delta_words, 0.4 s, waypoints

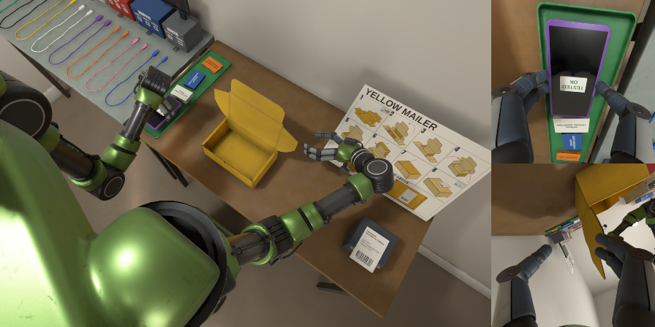R 209 813 406, -81 35 46, -57 -34 -75, 65, tips 0 -42 145, 12 41 147, -12 41 146. L -344 915 599, 0 100 -1, -79 1 62, 68, tips 0 43 145, 12 -43 146, -12 -42 146. Base. Camera 1757, -1 93 38, 100 2 0

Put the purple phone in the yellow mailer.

R up 1 near 1 tipaway 0 open 1t500500500i500500500m500501500 L right 80 up 50 near 50 tipnear 4 cw 25 tipleft 3 close 14t500482498i500515499m500515499 B500500500
